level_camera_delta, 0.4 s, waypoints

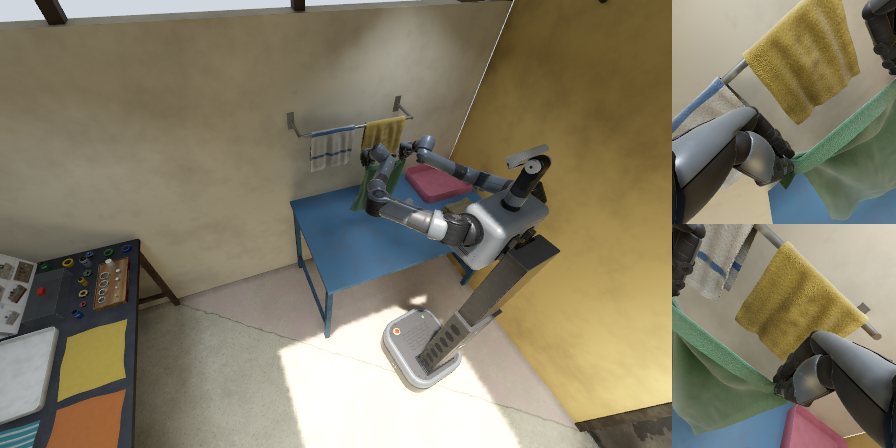R 419 994 1380, -7 98 16, -42 -18 89, 0, tips 15 38 124, 24 49 125, 6 50 126, -13 47 121. L 224 993 1307, -4 98 17, 26 17 -95, 0, tips 15 -36 123, 24 -52 125, 6 -51 125, -13 -47 121. Base. Camera 1469, 3 75 66, 100 -5 0

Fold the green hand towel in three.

R500499500t507540478i498477488m500486492r499500500 L500500500500500500500t508460478i498528486m500514492r500500500
